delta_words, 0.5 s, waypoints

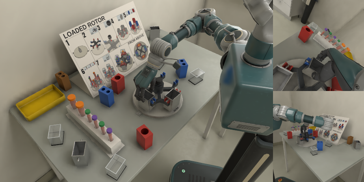R 34 714 682, 0 100 0, -69 0 -72, 44, tips 16 15 125, 25 74 126, 7 74 126, -10 43 56, -22 42 51. Base. Camera 1583, -1 71 71, 100 1 0

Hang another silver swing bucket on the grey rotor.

R left 22 up 53 near 21 cw 4 open 21t499491499i499512499m500512499r500498505l500497504 B500500500
